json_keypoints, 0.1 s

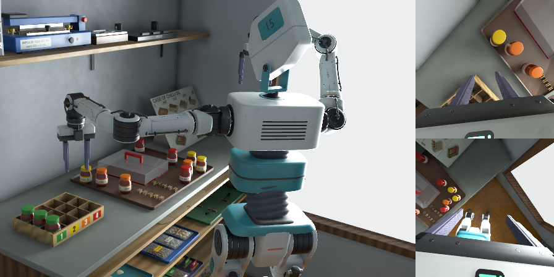R 436 -63 1278, 0 0 -100, 0 -100 0, 128. L 206 704 980, 0 1 -100, 27 -96 0, 62. Base. Camera -1414 636 1679, 91 -25 -33, -23 -97 8
{"right": {"points": [435.6, -62.9, 1397.9, 435.6, 11.0, 1277.9, 435.7, -137.0, 1278.0]}, "left": {"points": [206.2, 703.7, 1100.2, 217.2, 664.8, 980.0, 195.3, 743.9, 980.4]}, "base": [0.0, 0.0, 0.000]}

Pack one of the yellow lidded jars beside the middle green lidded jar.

{"right": {"points": [435.6, -63.1, 1397.9, 435.6, 10.9, 1277.9, 435.7, -137.1, 1277.9]}, "left": {"points": [255.0, 692.5, 1100.3, 267.5, 654.1, 980.1, 242.4, 732.2, 980.5]}, "base": [0.0, 0.1, 0.000]}
